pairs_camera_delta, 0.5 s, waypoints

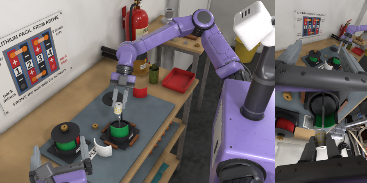R -73 53 1010, -16 99 -2, 98 16 6, 27. L -180 133 605, -28 -55 79, 96 -17 22, 94. Base. Camera 849, 0 -78 -63

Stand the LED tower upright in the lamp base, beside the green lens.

R: position x=+2 y=+8 z=-1 rotation rx=-1.6 ry=+13.0 rz=-1.1 grip=-10 | L: position x=+0 y=+0 z=+0 | base forward=+0 left=+0 turn_left=+0.0
